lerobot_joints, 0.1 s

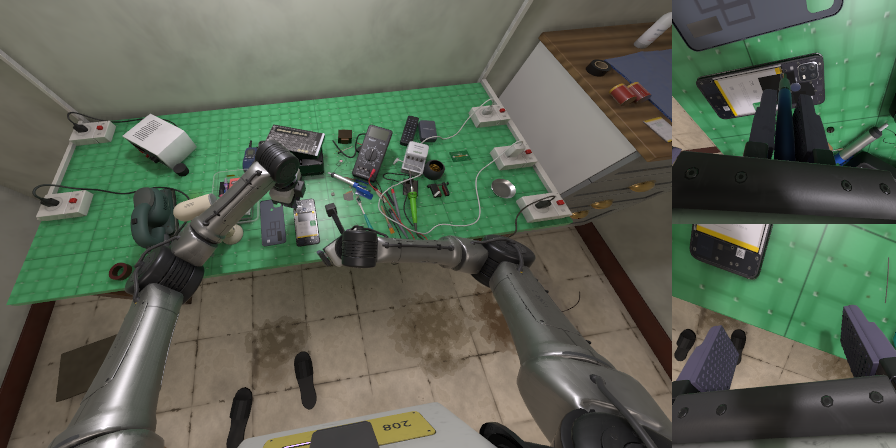R joints 45 30 -74 123 33 -87 52, 415 -42 60, 37 21 -90, 49 -87 0, 94. L joints 56 17 -59 84 55 -103 121, 564 71 89, 0 0 -100, 92 -38 0, 17. Torso joints 261. Camera 219 -9 666, 40 -6 -92, -15 -99 0
{"right_j1.pos": 44.9, "right_j2.pos": 29.8, "right_j3.pos": -73.6, "right_j4.pos": 122.8, "right_j5.pos": 32.6, "right_j6.pos": -87.2, "right_j7.pos": 52.1, "right_grip.pos": 100, "left_j1.pos": 56.1, "left_j2.pos": 16.6, "left_j3.pos": -59.4, "left_j4.pos": 83.5, "left_j5.pos": 54.6, "left_j6.pos": -102.7, "left_j7.pos": 121.4, "left_grip.pos": 18, "t1.pos": 260.6}

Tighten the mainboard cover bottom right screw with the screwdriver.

{"right_j1.pos": 44.9, "right_j2.pos": 29.8, "right_j3.pos": -73.6, "right_j4.pos": 122.8, "right_j5.pos": 32.6, "right_j6.pos": -87.2, "right_j7.pos": 52.1, "right_grip.pos": 100, "left_j1.pos": 54.0, "left_j2.pos": 15.5, "left_j3.pos": -56.1, "left_j4.pos": 83.6, "left_j5.pos": 51.6, "left_j6.pos": -104.6, "left_j7.pos": 137.4, "left_grip.pos": 11, "t1.pos": 260.5}
